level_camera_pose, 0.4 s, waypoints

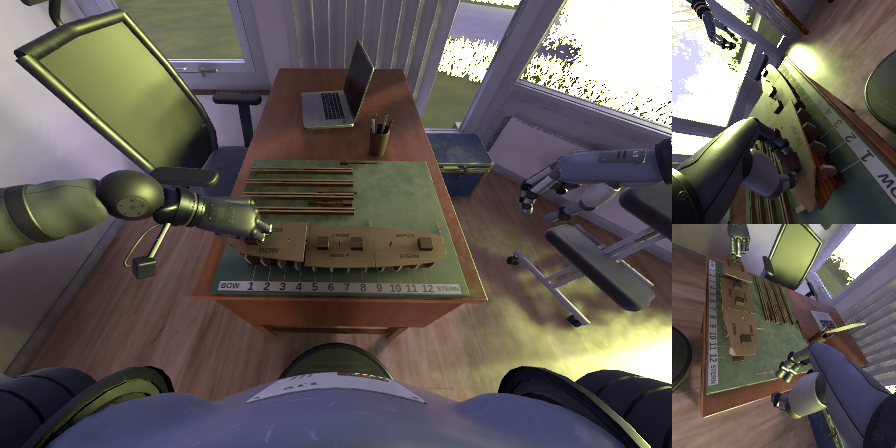R 369 315 251, 0 100 0, -76 0 65, 20, tips 15 29 125, 23 64 126, 7 65 126, -10 40 66, -21 39 60. L -186 429 268, 2 95 31, -100 2 -1, 23, tips 15 -24 124, 23 -62 126, 6 -62 125, -10 -43 56, -22 -42 51. Base. Head 0 54. Camera 567, 0 82 58, 100 0 0
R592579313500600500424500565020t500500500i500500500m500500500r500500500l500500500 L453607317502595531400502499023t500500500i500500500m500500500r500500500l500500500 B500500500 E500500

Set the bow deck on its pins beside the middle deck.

Rl501500500 L453611317502595531400502499008t502487497i499506498m500507497r500501500
